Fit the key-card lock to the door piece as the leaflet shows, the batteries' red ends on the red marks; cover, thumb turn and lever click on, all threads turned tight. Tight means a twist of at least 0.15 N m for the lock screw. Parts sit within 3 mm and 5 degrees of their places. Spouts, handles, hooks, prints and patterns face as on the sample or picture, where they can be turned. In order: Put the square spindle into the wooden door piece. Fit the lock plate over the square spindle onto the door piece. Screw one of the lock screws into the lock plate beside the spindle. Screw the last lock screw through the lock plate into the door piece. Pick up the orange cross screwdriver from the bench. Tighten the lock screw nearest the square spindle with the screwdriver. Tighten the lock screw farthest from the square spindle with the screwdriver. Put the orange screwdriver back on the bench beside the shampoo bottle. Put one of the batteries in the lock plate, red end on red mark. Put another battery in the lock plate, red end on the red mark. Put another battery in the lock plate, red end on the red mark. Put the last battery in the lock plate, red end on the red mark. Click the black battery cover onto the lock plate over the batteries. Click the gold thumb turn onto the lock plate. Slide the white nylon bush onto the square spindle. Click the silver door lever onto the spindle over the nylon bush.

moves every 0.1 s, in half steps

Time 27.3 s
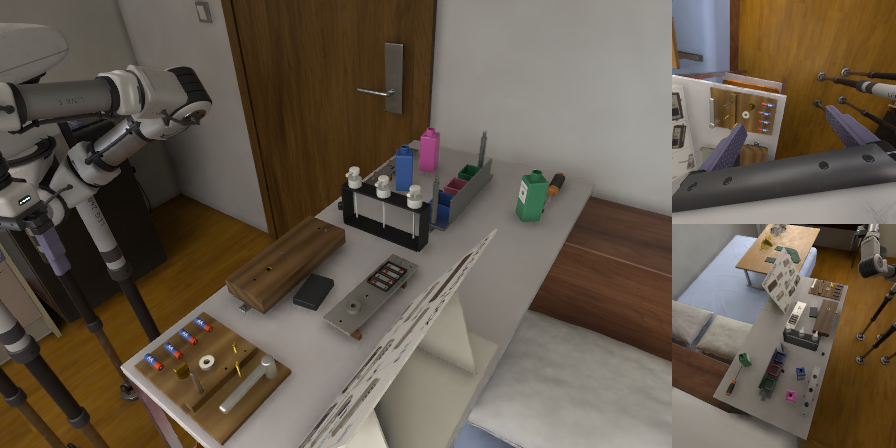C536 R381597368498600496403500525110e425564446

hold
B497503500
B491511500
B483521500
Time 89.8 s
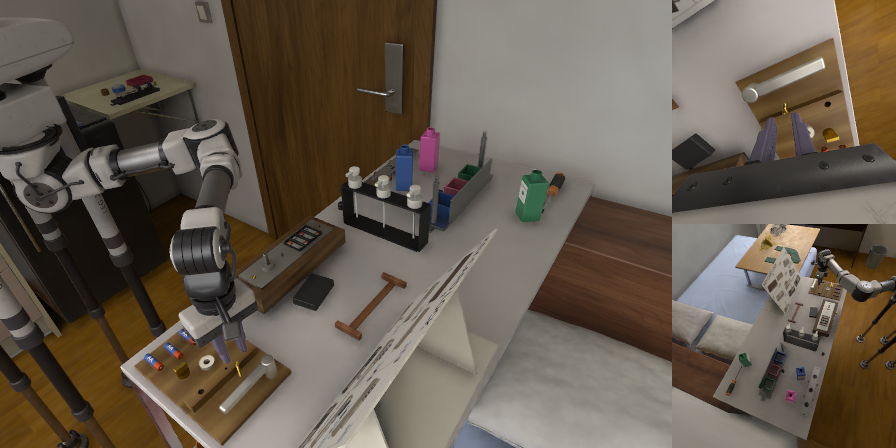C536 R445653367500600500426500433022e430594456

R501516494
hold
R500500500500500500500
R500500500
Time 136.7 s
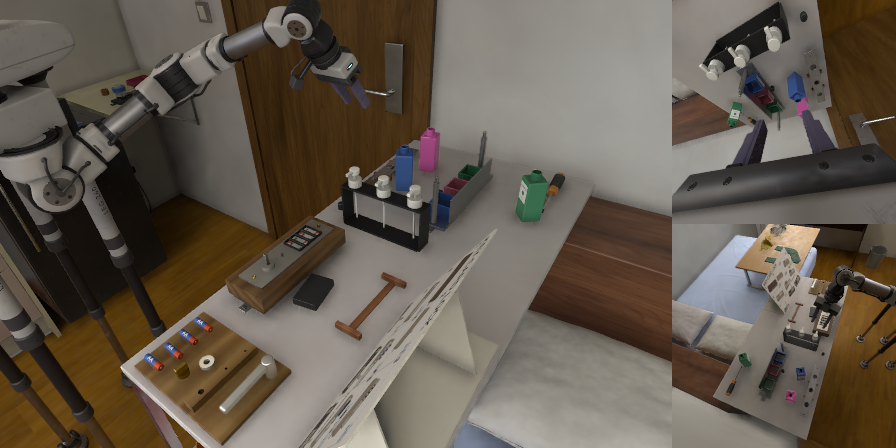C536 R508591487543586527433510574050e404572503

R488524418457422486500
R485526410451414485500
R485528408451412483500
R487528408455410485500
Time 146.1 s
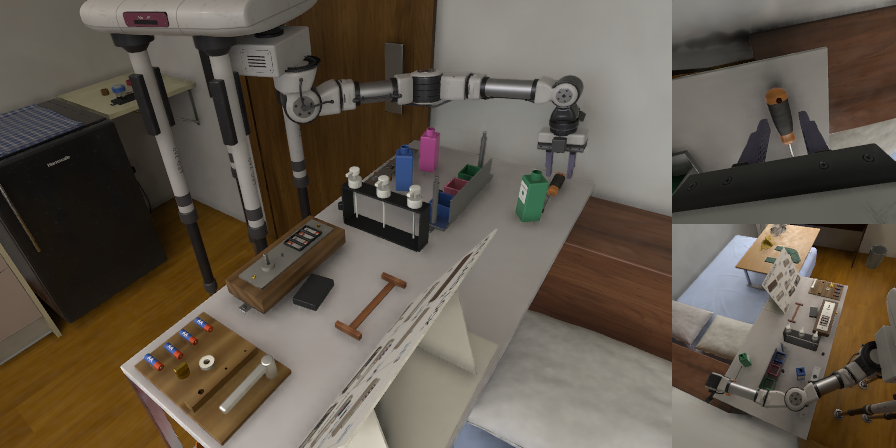C536 R645661509511599490580486442041e559608558

R500534500
R500532500
R500520500
hold
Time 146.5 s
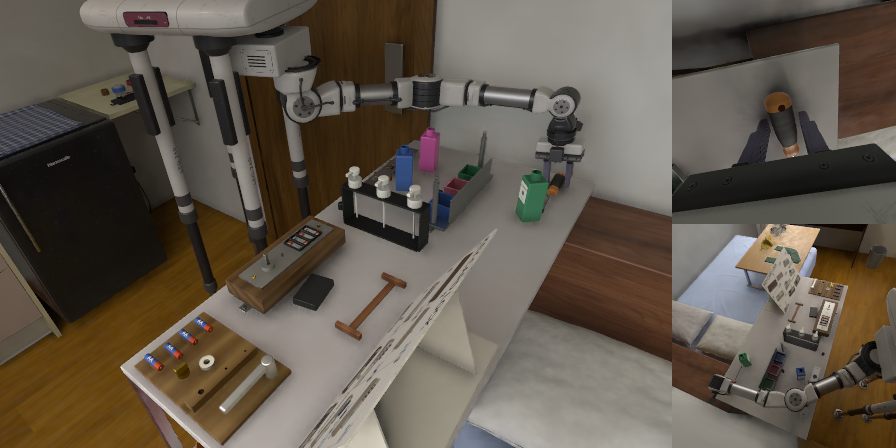C536 R645667509511599490580486442041e559611558

hold
R500500500500500500460
hold
hold
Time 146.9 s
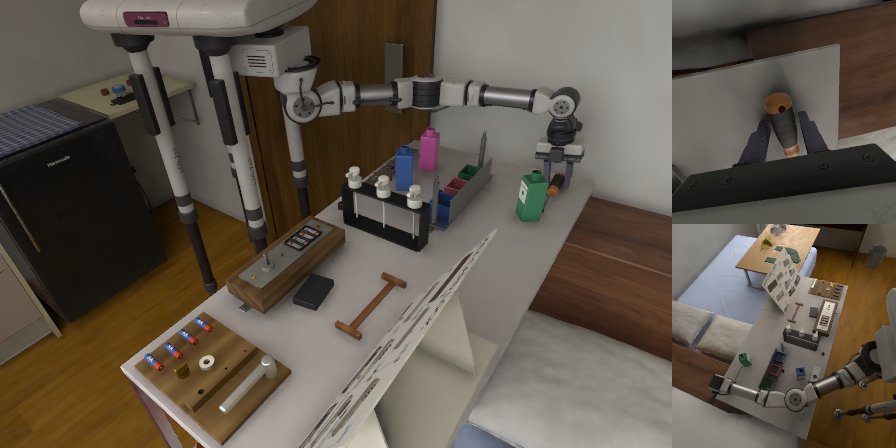C536 R645667509511599490580486442033e559611558

hold
hold
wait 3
R500478500500500498500
R502454498498500496500
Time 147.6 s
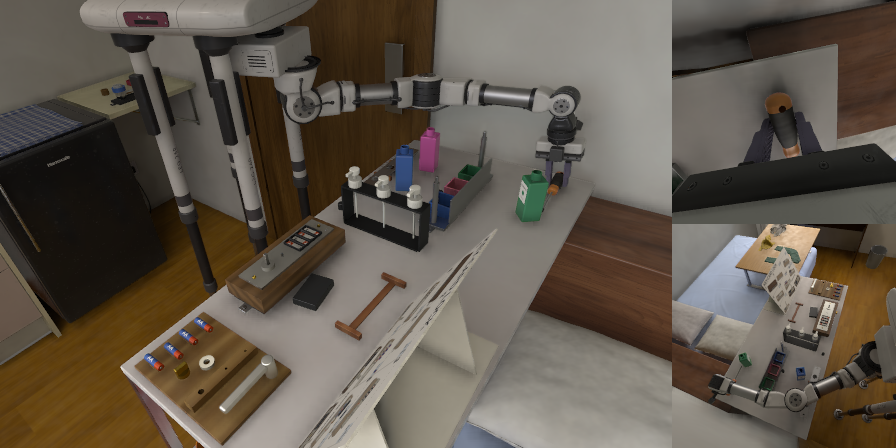C536 R645665509512599490580485442031e559611558

R504422496493500491500
R507404495489500487500
R508390497489500485500
R505388494489502485500
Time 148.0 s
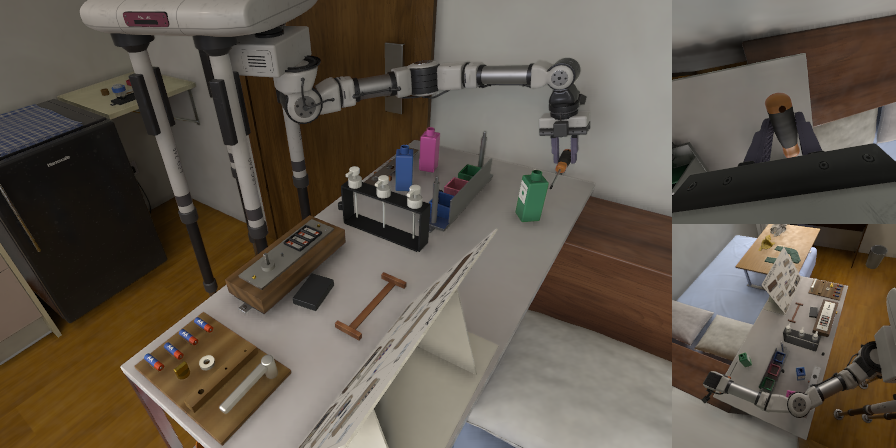C536 R646646508520597484578474443031e558603564

R501388492491502487500
R495390487493504487500
R490400479502516482500
R485412472513532475500
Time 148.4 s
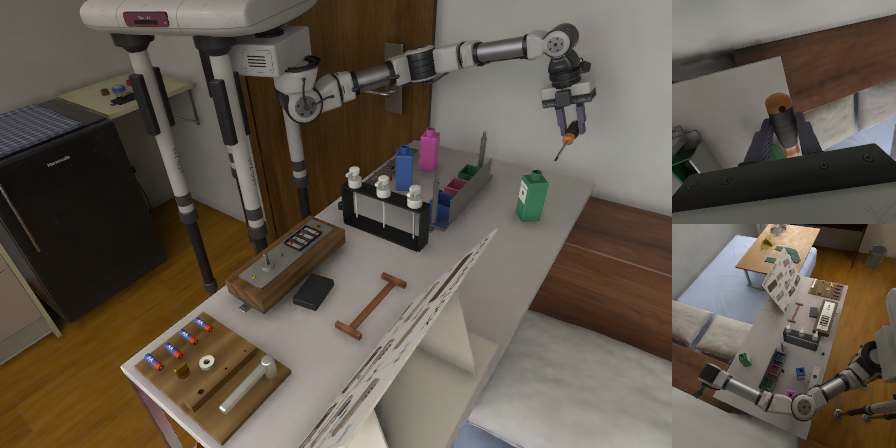C536 R645625505529594480570465438031e556594567

R479424466523546470500e491464509
R474430459529554469500e491466505
R471436453531556467500
R469438449531556467500
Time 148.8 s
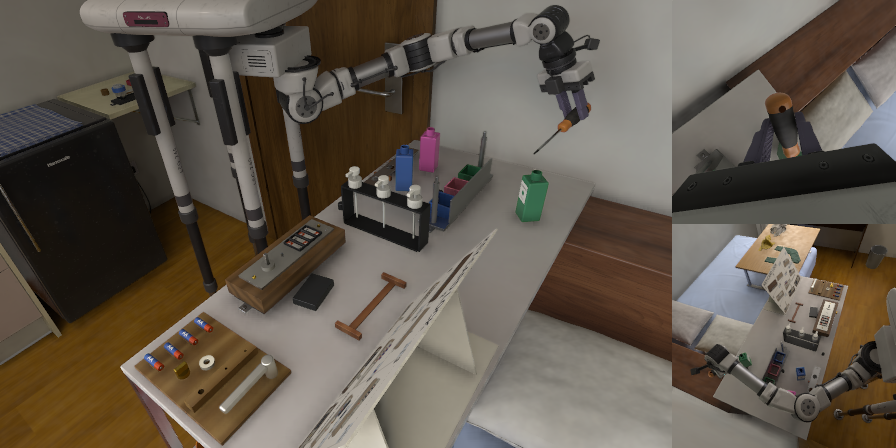C536 R640613498542590485539467414031e555586569

R469438449531556467500
R469438447532558465500
R467438446532558465500
R467440448529554467500
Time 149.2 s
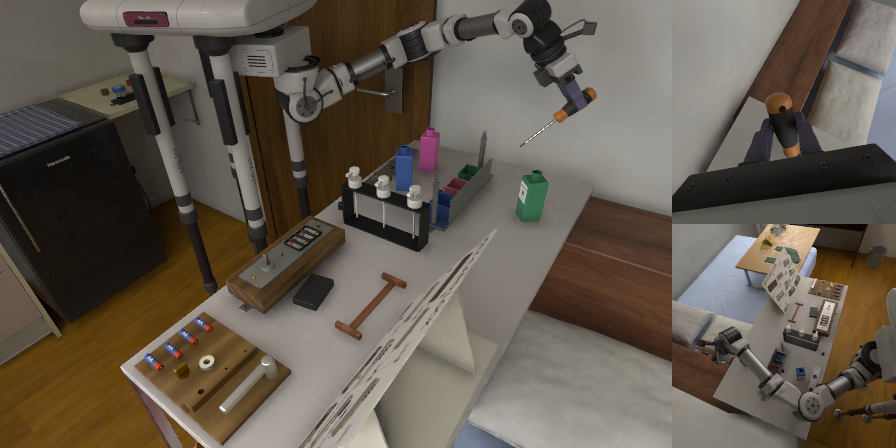C536 R633599486558580484491487401031e552579569

R472448457525544474500
R479462466520534480500
R490480481511520489500
hold
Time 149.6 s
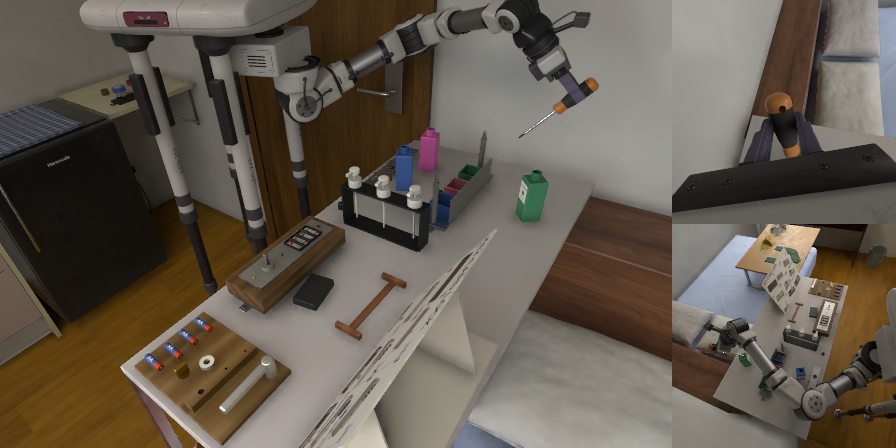C536 R629593481564574480470501405031e551574569

R500500500
hold
hold
B499499500
B498497500
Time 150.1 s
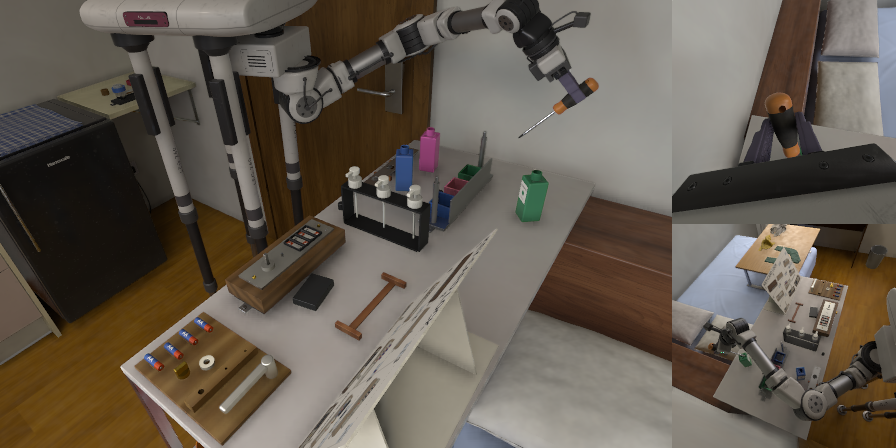C536 R629593481564574480470500405031e551575569

B495494500
B493490500
B490486500
B487482500
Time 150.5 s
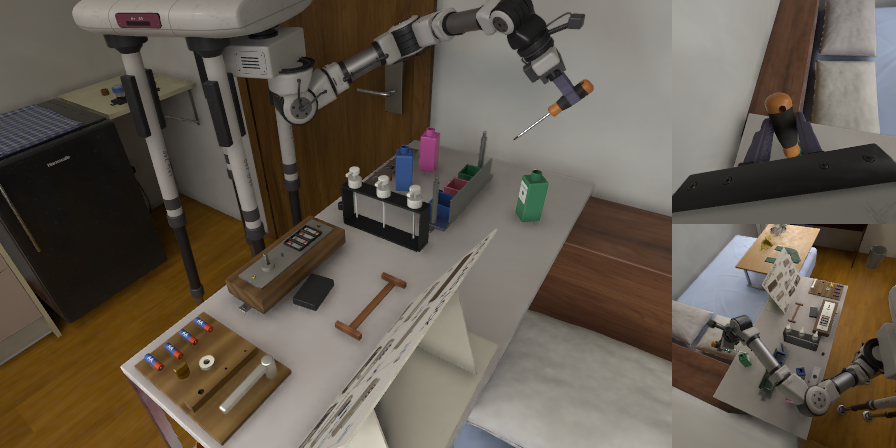C536 R624593478564574480470500405031e547575567

B484479500
B482476500
B480473501
B478470501
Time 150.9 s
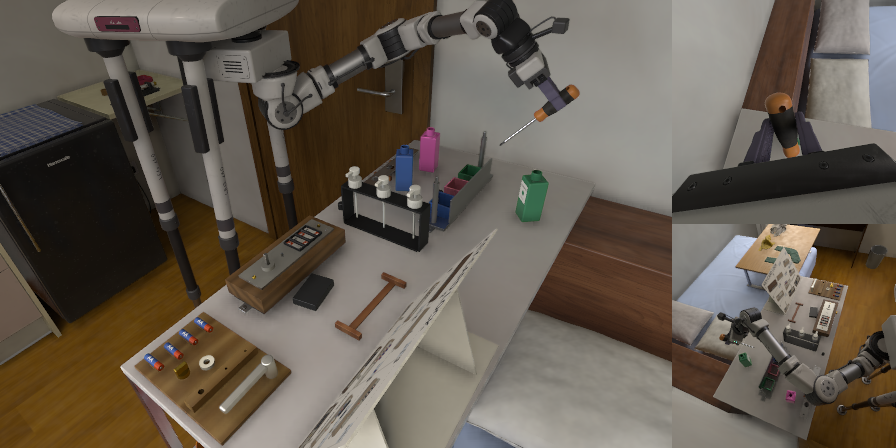C536 R614593472564574480470500405031e537575561

B476467501
B474465500
B472462500
B470460500
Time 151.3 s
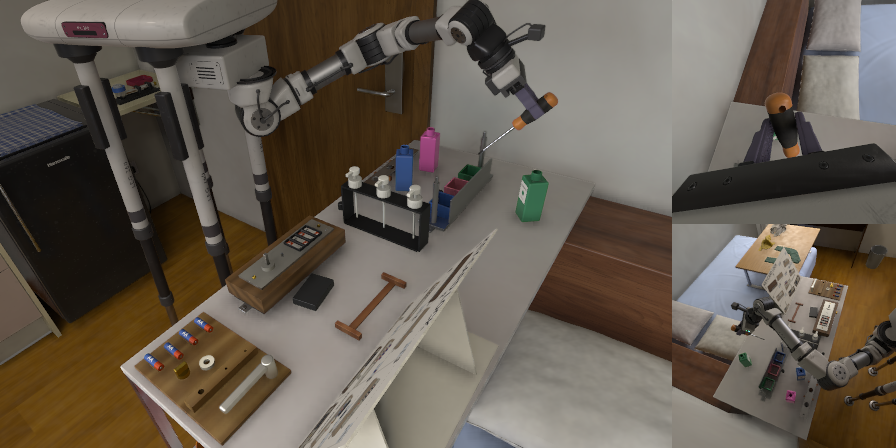C536 R599593463564574480470500405031e522575552

B468458500
B467456500
B466455501
B466453501
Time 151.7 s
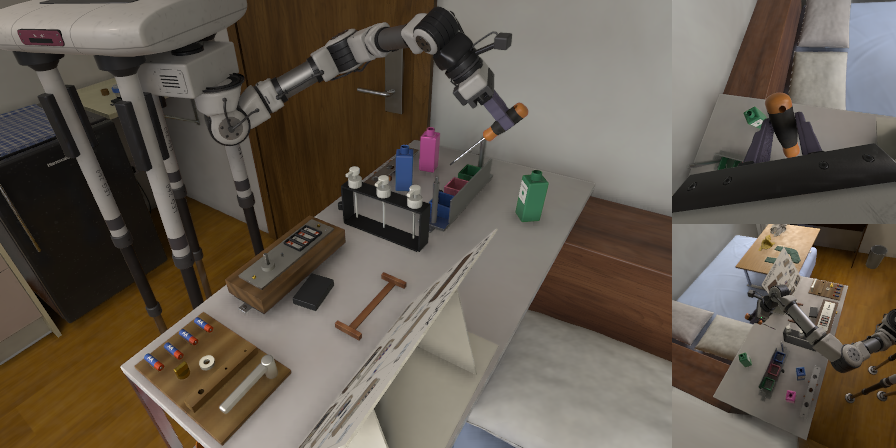C536 R580593452564574480470500405031e504575541

B465452501
B464451500
B463451500
B463451500
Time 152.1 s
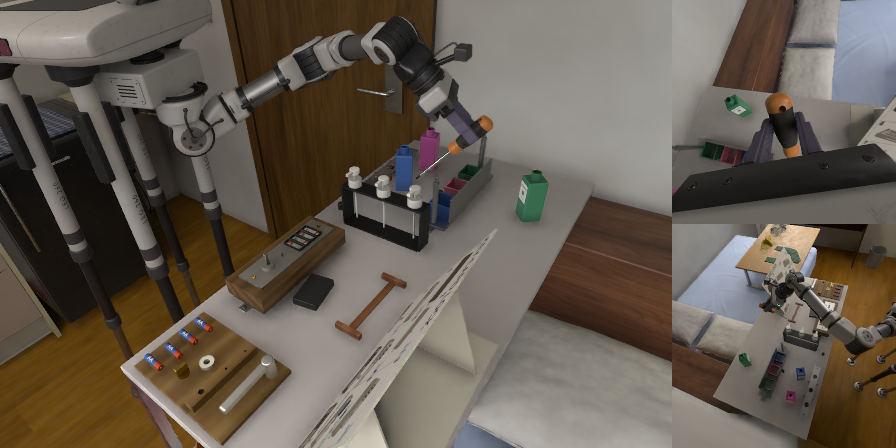C536 R559593439564574480470500405031e483575529

B464451501
B464451501
B464452501
B464452500
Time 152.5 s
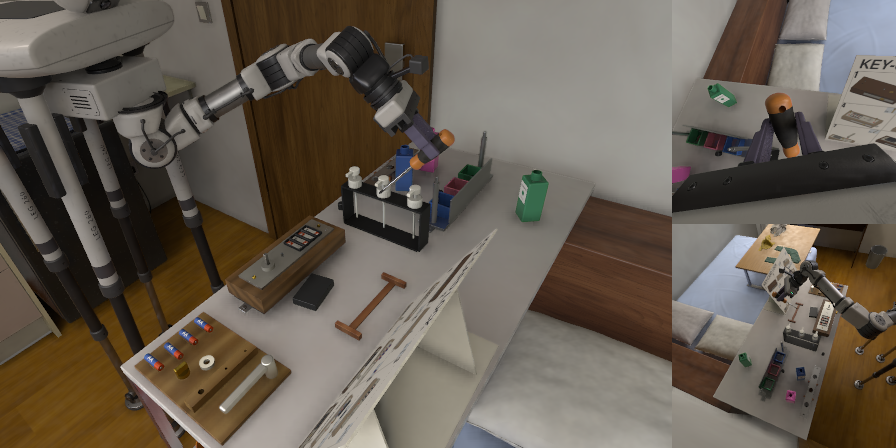C536 R538593427564574480471500404031e462575517

B465454500
B467455500
B468457501
B469458501
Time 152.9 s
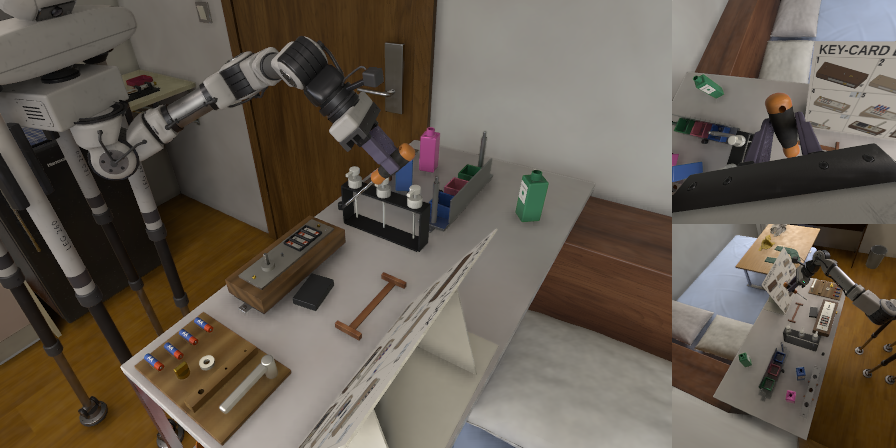C536 R522593417564574480471500404031e443575505

B470460501
B472462500
B474465500
B477468500
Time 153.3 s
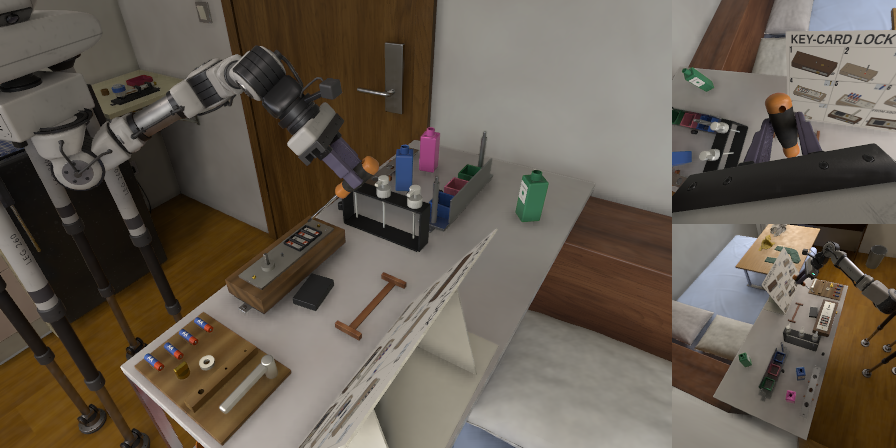C536 R505593407564574480471500404031e426575495

B479471500
B481474500
B482477501
B485480501
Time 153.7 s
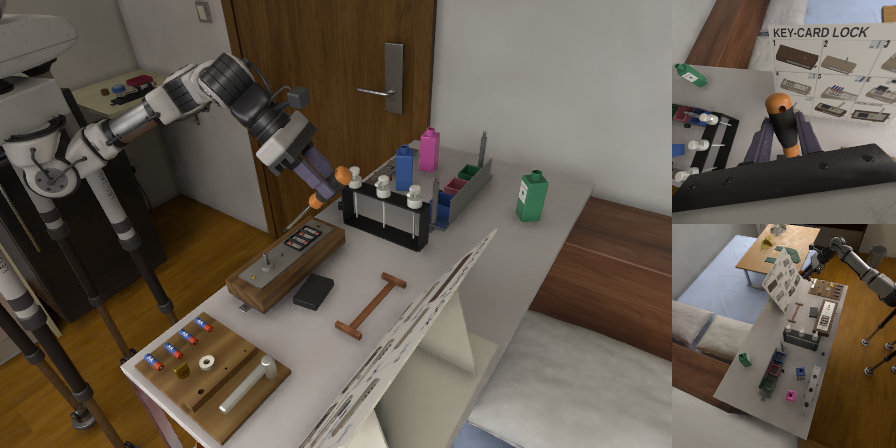C536 R494593401564574481471500404031e415575489

B488483500
B491487500
B493491500
B495494500
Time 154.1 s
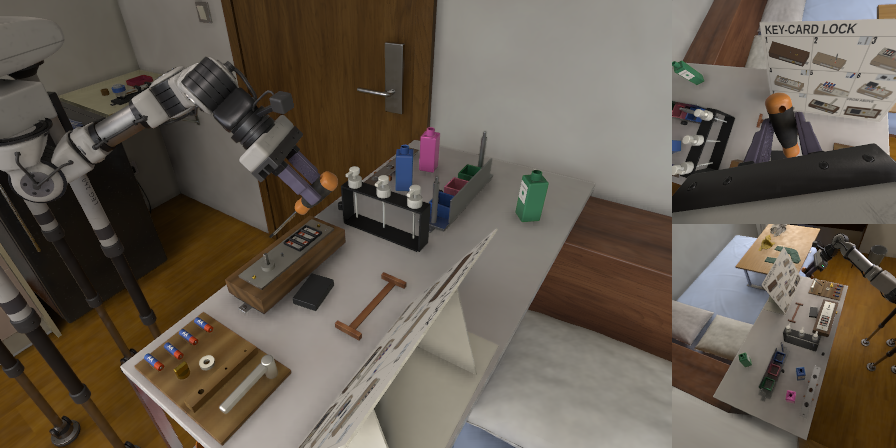C536 R488593397564574481471500404031e409575485

hold
hold
hold
hold
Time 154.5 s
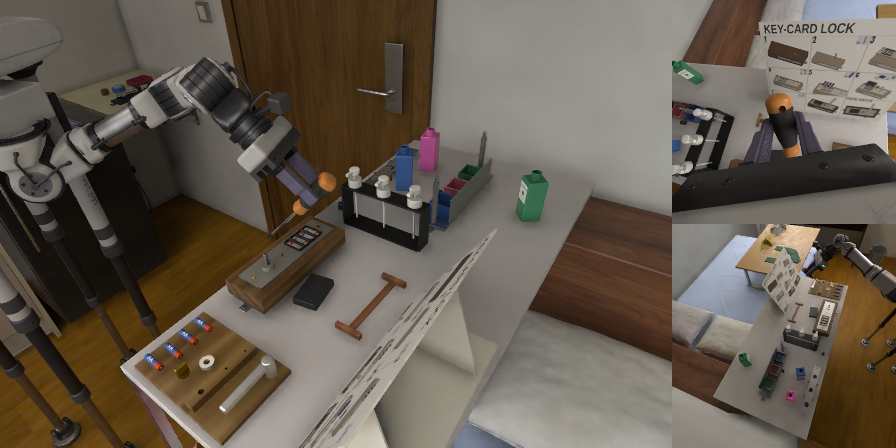C536 R487593397564574481471500404031e408575484

hold
hold
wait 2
R500504500
R500514500e500514500
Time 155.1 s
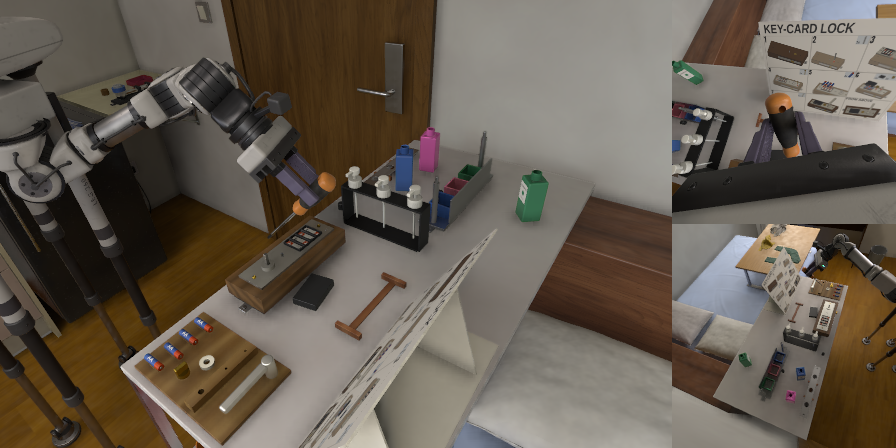C536 R487593397564574481471500404031e408575484

R500528500e500528500
R500542500e500542500
R500552500e500548502
R500556500e500552502
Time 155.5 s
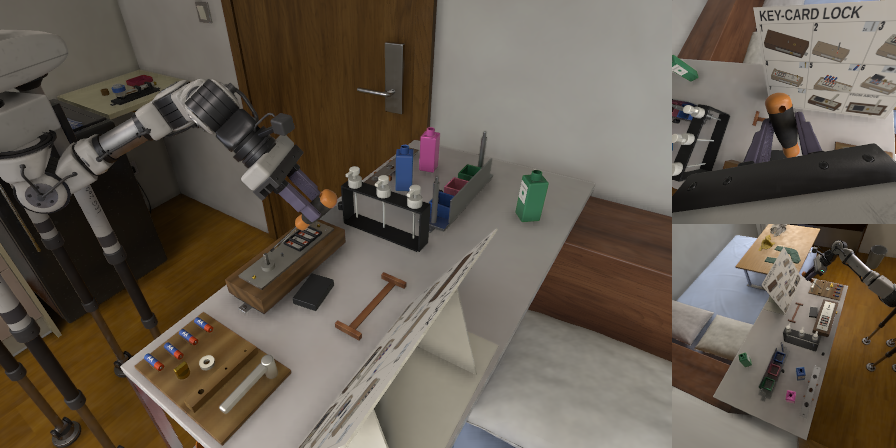C536 R487602397564574481471500404031e408582485

R500554500e500550502
R500546500e500548500
R500546500e500548500
R500546500e500548500
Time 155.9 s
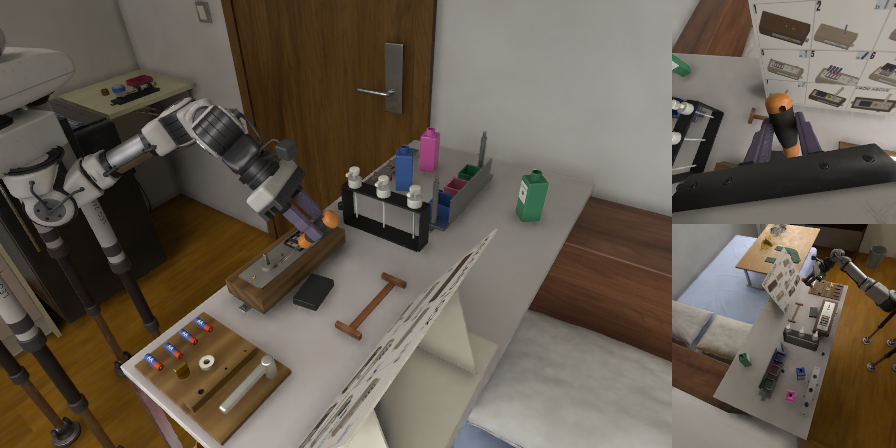C536 R487612397564574481471500404031e408592485

R500548500e500546500
R500542500e500544500
R500542500e500542500
R500540500e500542500
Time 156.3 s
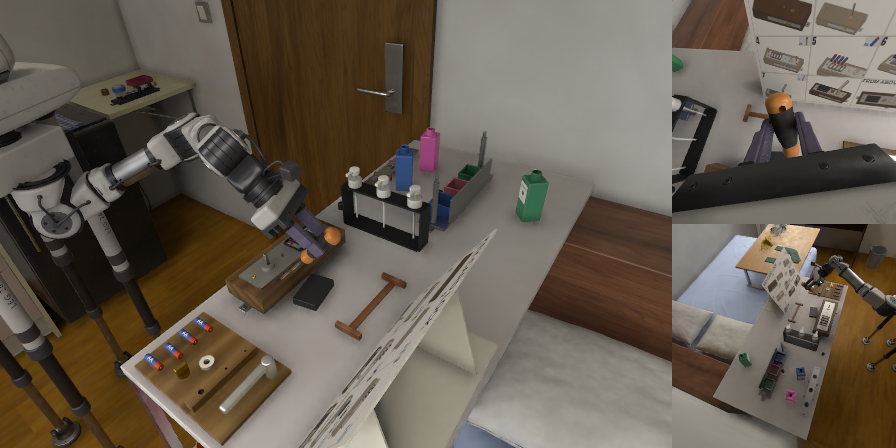C536 R487620397564574480471500404031e408601485

R498542500e500542500
R500536500e498540498
R500526500e498534496
hold
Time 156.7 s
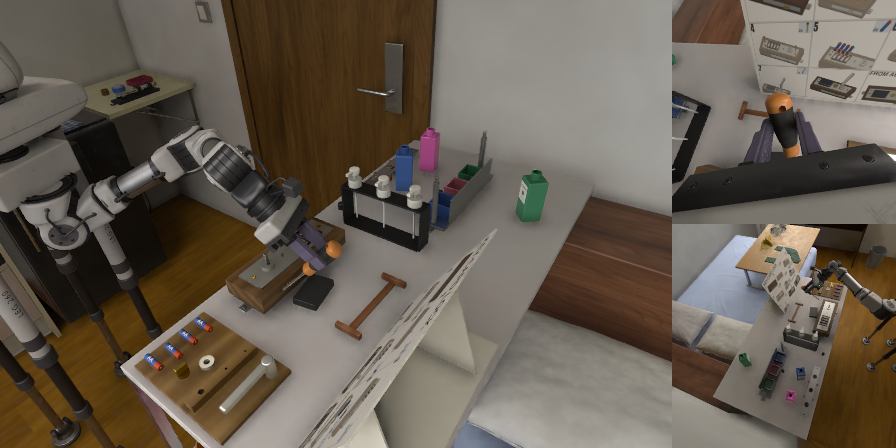C536 R487628397564574480471500404031e408609485

hold
hold
hold
hold
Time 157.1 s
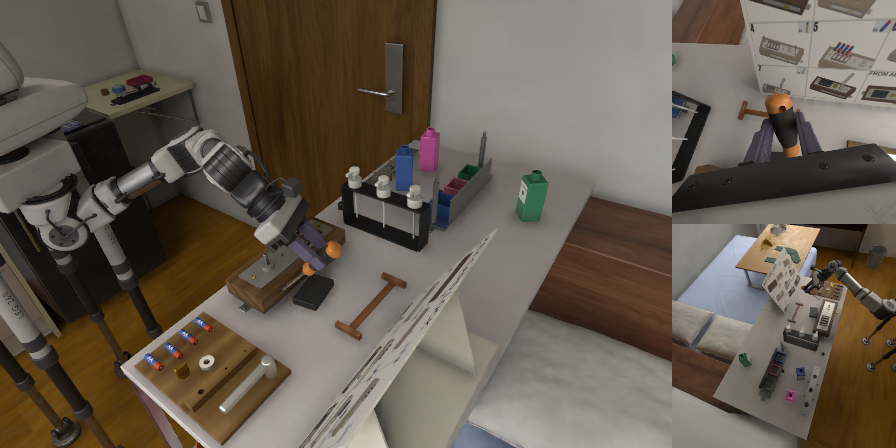C536 R487627397564574481471500404031e408609484

hold
R483482504495508491500
R465462511487518485500
R446438519480526476500
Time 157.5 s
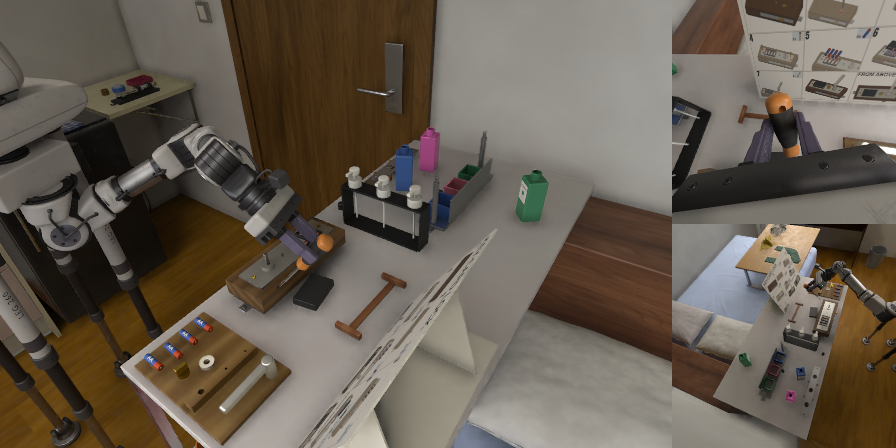C536 R483623398567569472464497407031e407610490

R434428521477532470500
R425434527475536465500
R420450532475538465500
R420464538473540465500
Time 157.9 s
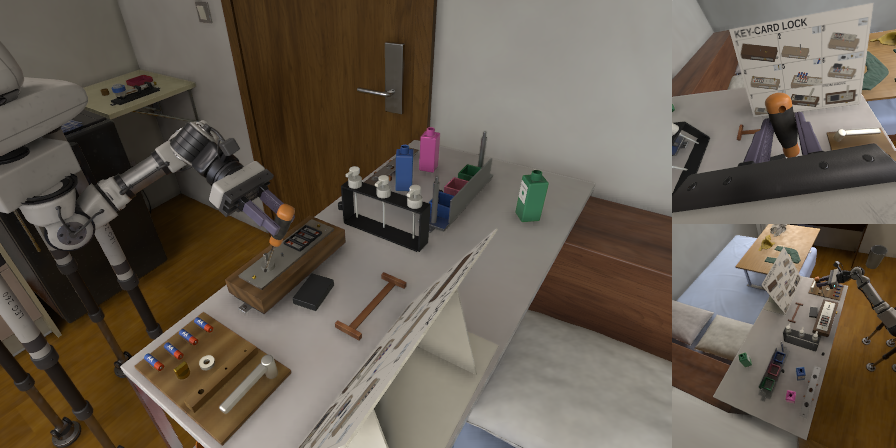C536 R468611404570546445441493419031e398617511

R420474540474540463500
R419490546474538463500
R421504546475536465500
R436512540479532472500
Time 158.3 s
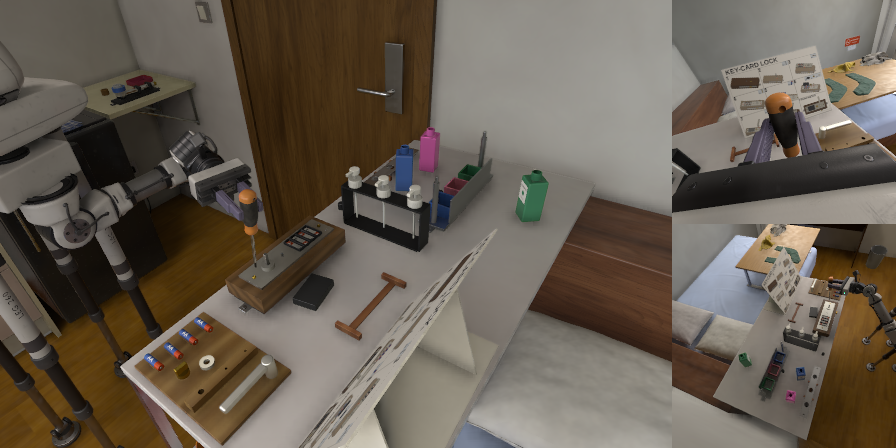C536 R452609413561518423422497438031e387641529

R453518529484524478500
R472526517489516487500
R483530510495508493500
R493522505
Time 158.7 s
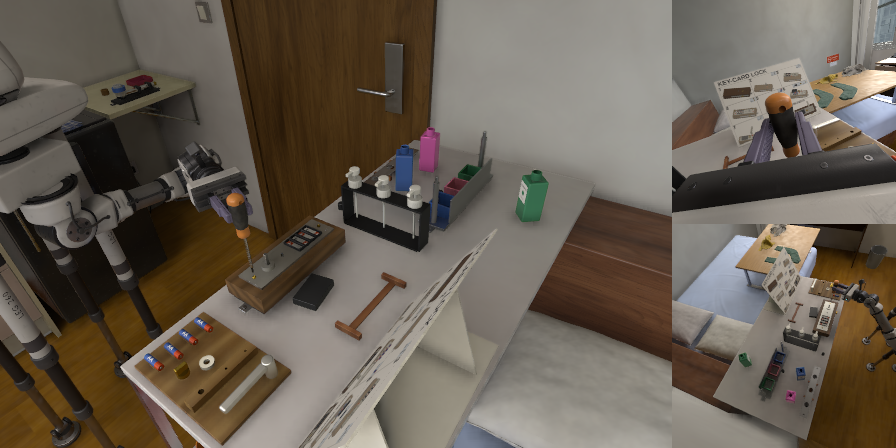C536 R446614416554507416416500446031e380657534

hold
R500502500500500500500
hold
hold
R502506498
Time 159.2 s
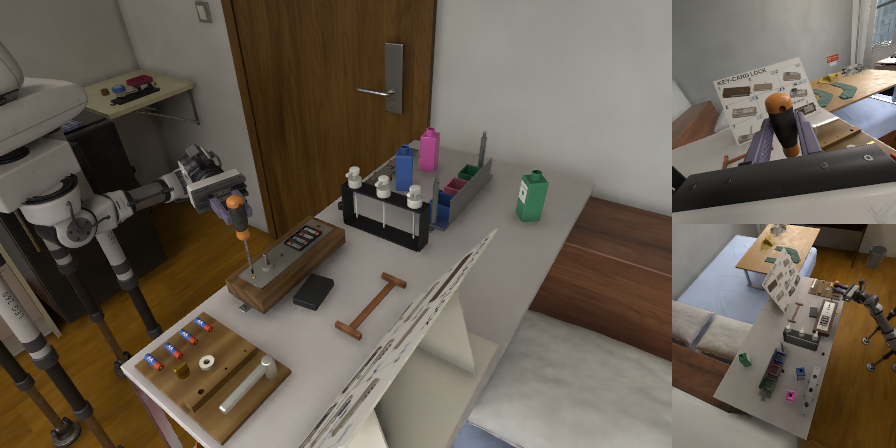C536 R446615416554507416416500446031e379658534

R502512498
R502516498498500500500
R500514500498502500500
R500510500500508500500
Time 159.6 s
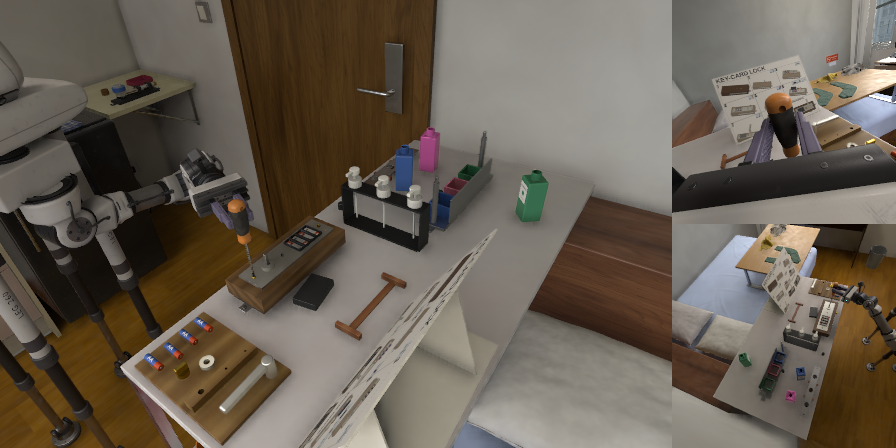C536 R446617416553507416415500447031e379660534

R500506498500512500500
R500506498500514500500
R500506498500514500500e502506496
hold
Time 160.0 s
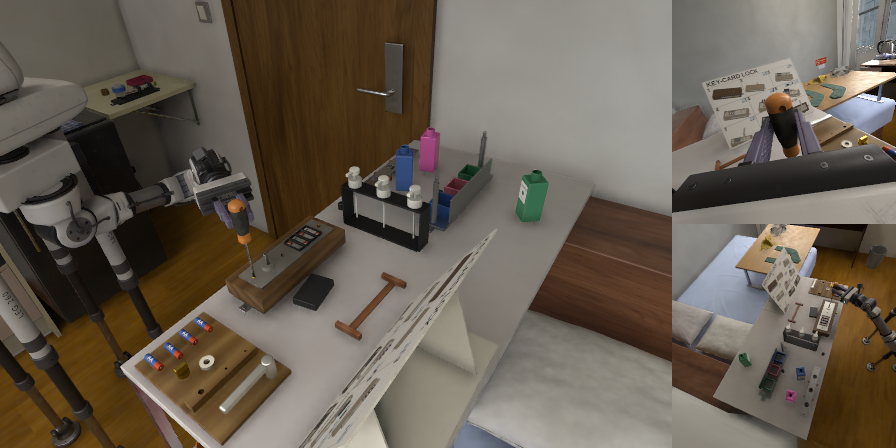C536 R446617416547506412412500453031e378662533

hold
hold
R500506498502508500500
R500506498502516500500
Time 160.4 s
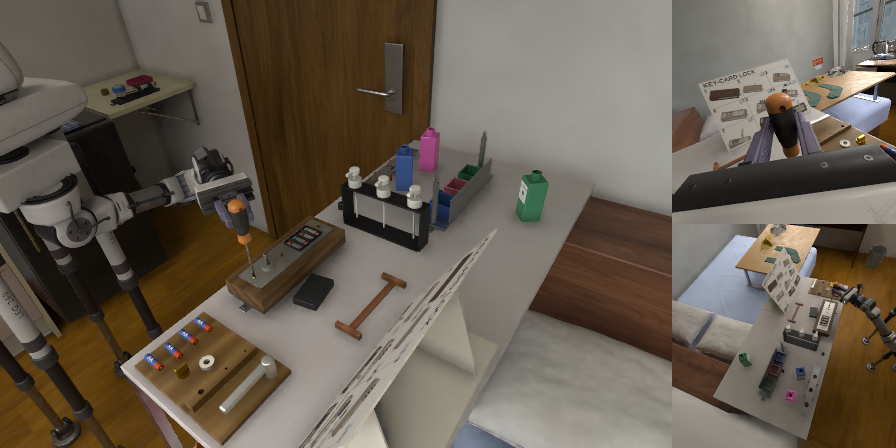C536 R446617416543506410410500457031e379662533

R500508498500526500500
R500508498500532500500
R500508496502534500500
R500508496502534500500
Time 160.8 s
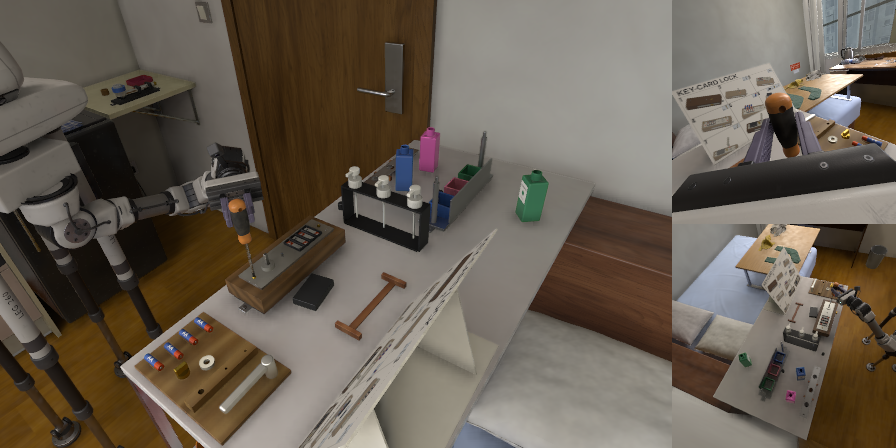C536 R446617416525507403403500475031e383668527

R498508496500536500500
R498508498500536500500
R498508496500536500500
R498508496500536500500
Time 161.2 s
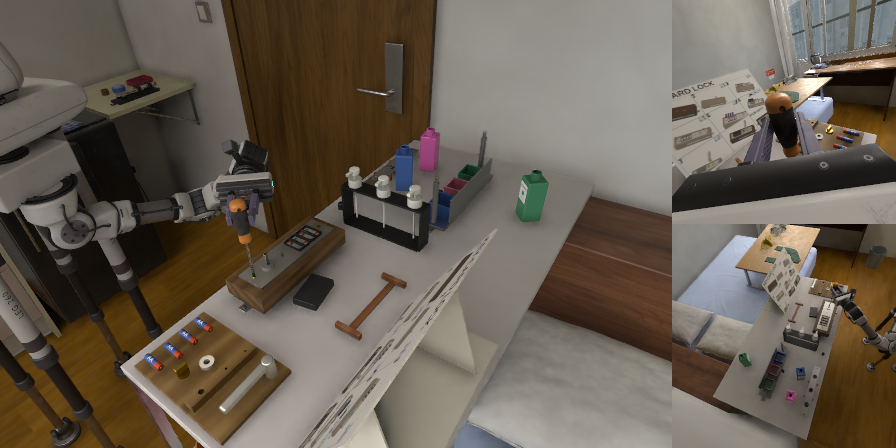C536 R446617416505507400400499495031e390671520

R498508496500536500500
R498508498500536500500
R496508498500536500500
R496508496500536500500
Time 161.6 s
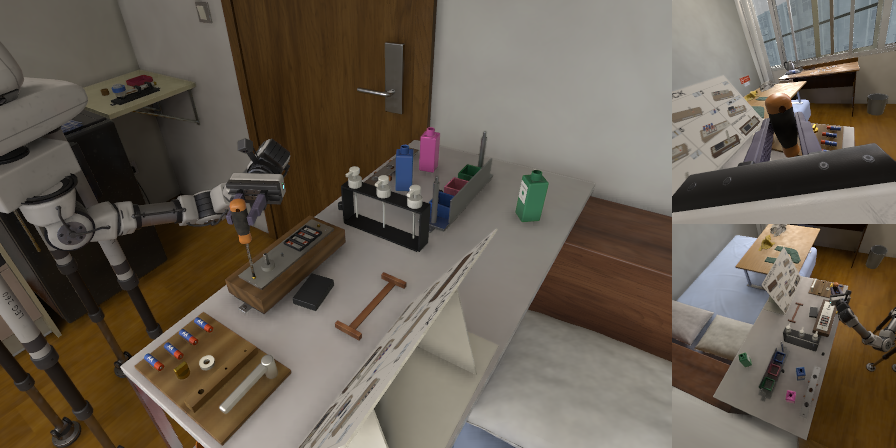C536 R446616417480507402402500520031e397669513

R496508496500536500500
R498508496500538500500
R498508498500538500500
R496508498500536500500
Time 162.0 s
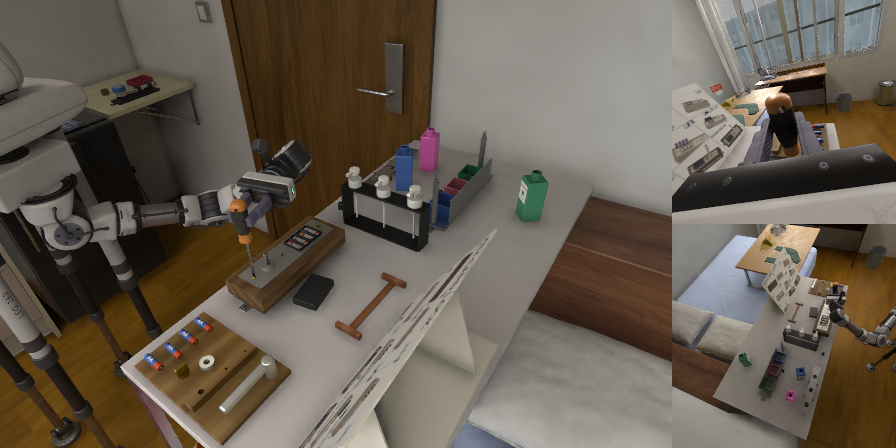C536 R446616417458507410409500542031e403665505

R496508498500530500500
R498508498500524500500
R498508498500516500500
hold
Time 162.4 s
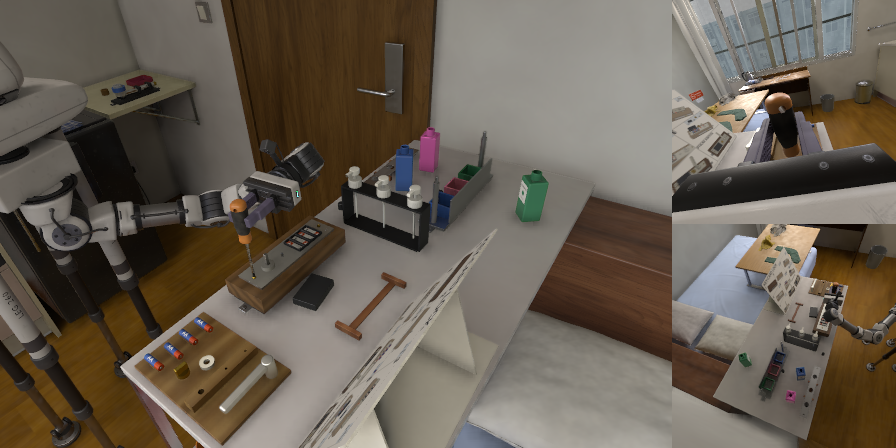C536 R446616417448507415415500552031e407661499

hold
R500498498500490500500
R500488498500476500500
R504468502500458500500
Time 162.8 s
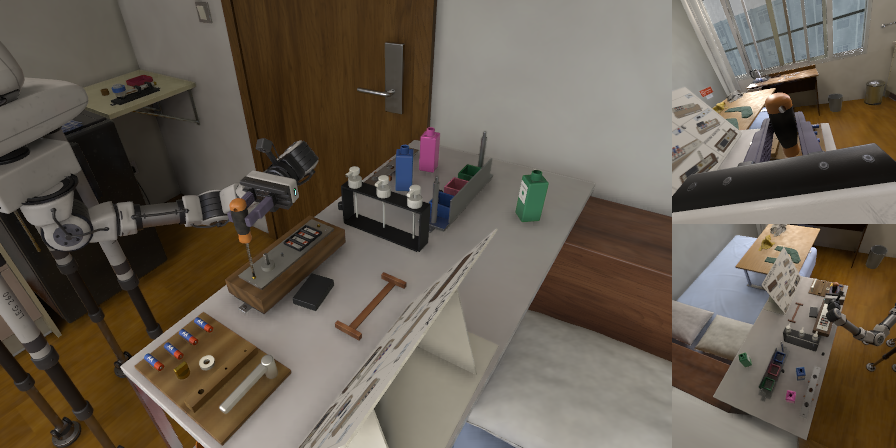C536 R446616416454507412411500546031e405663502

R509452509500446500500
R518452520500438500500
R525460529498438500500
R530468537498438500500e442486577
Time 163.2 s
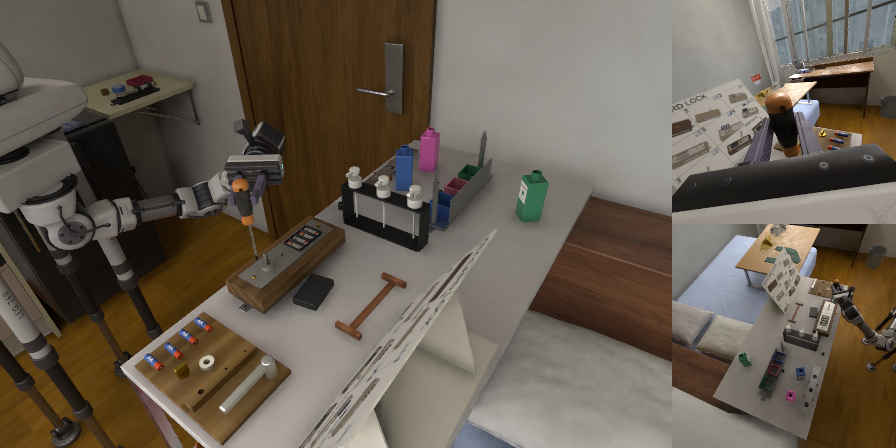C536 R449607419491507401400500509031e397663515

R534472542500438500500
R538480546500438500500
R539488548500438500500
R541496550500438500500
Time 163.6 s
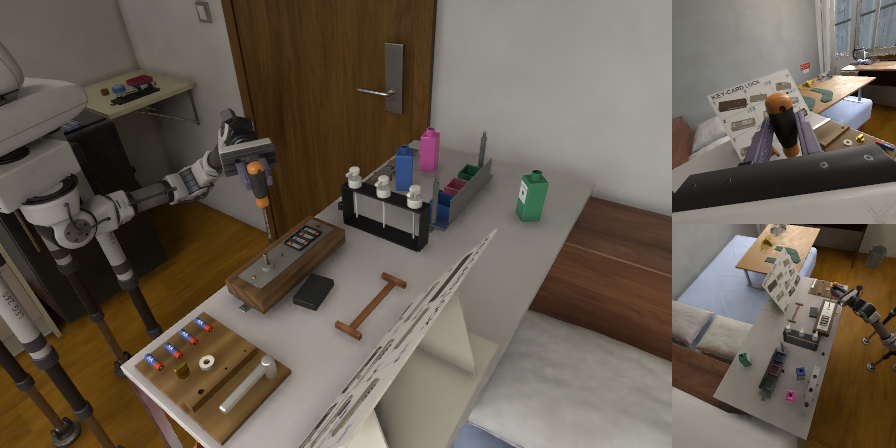C536 R457603429538507408408500462031e384657530

R541500550500438498500
R539500550500440498500
R537502548500444500500
R535504548500444500500e460430520
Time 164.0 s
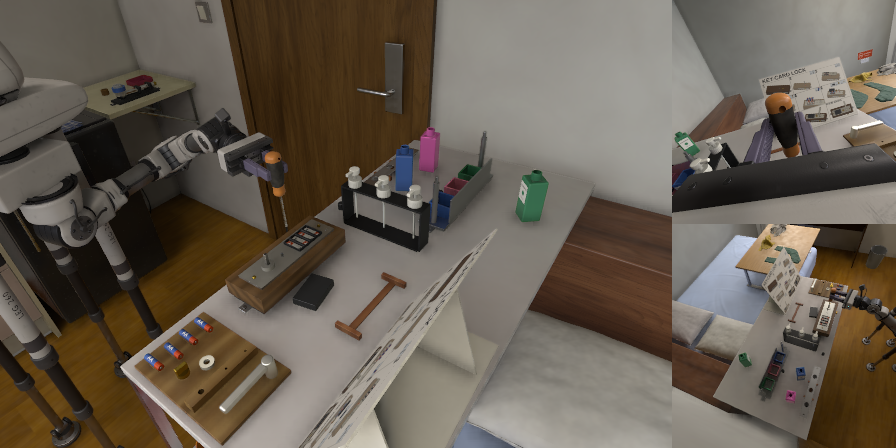C536 R465604439571507430430501429031e370639541

R537508550500444500500e496486502
R541510554498442500500e525526488
R544514559498440500500e540528478
R544516559498436500500e549522473
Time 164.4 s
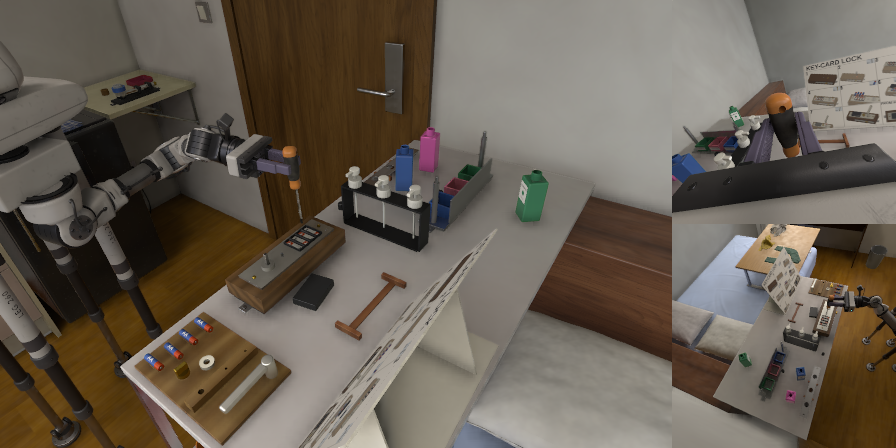C536 R473607449592507462462501407031e372639540

R542518559498436500500e551508469
R535516552498444500500e547496469
R526520541498456500500e537492474
R519526528500468500500e528504481
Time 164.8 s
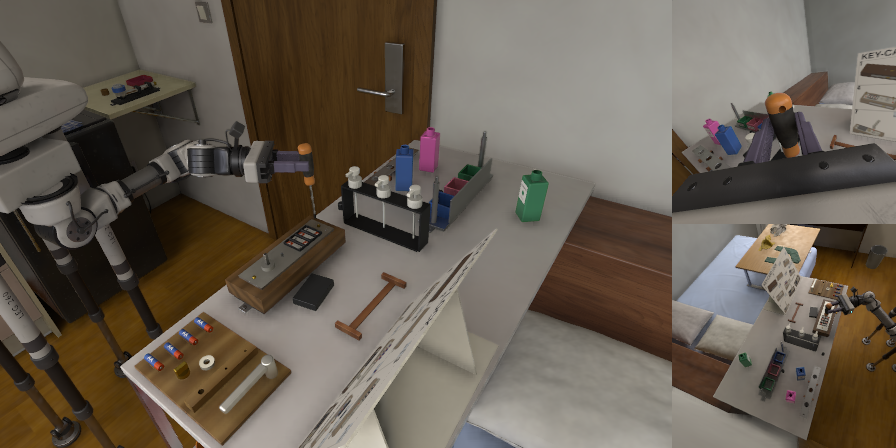C536 R479611458600506496496500400031e380640535

R512534519500478502500e520510486
R507526511500486502500
R504516504
R502504500
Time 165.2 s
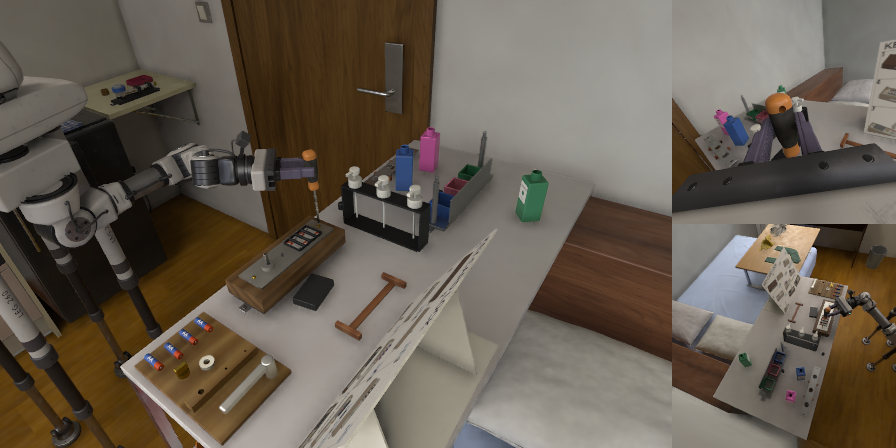C536 R481615460600507504504500400031e383641533

hold
hold
hold
R500504502
R498510502
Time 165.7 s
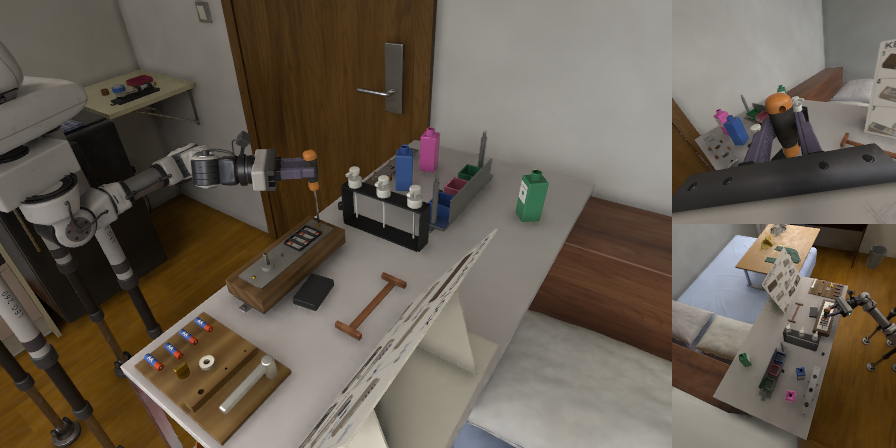C536 R481615460600507504504500400031e383641533

R498514502
R500514500
R500510498500506500500
R500506498500512500500
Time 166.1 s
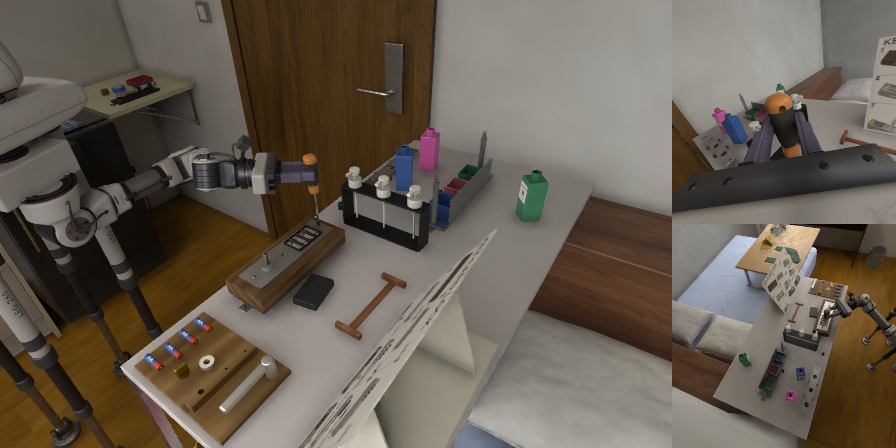C536 R481617460600507502502500400031e382643534

R500504498500516500500
R500504498500514500500
hold
hold
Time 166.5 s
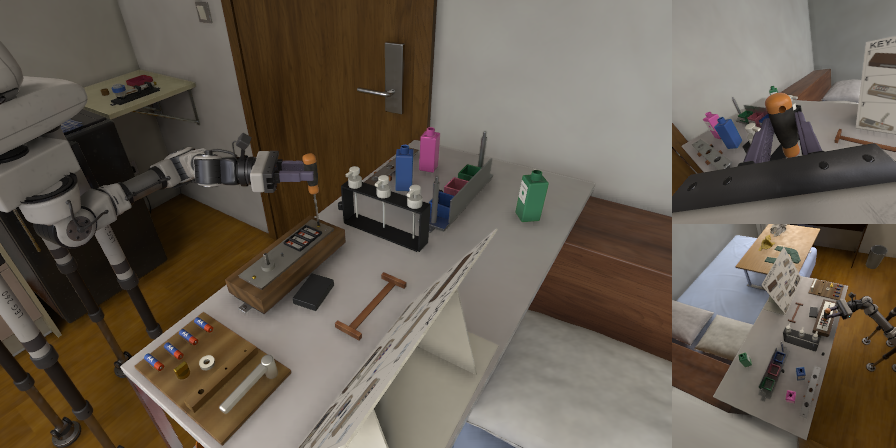C536 R480617460600507495495500400031e379645536

hold
R502504498500510502500
R502504498500518502500
R502504498500526502500e466506523
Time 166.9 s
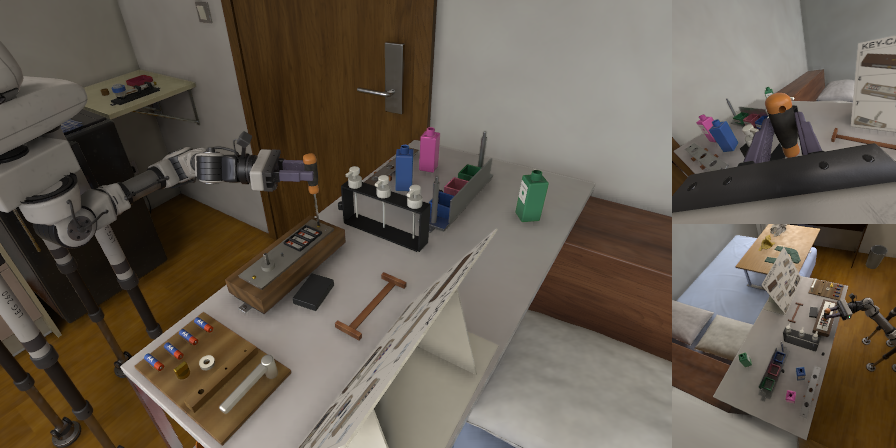C536 R481617460599507488488500401031e377646537

R500504496502530500500
R500504496502532500500e459494524
R500504496502534500500
R500504496502534500500
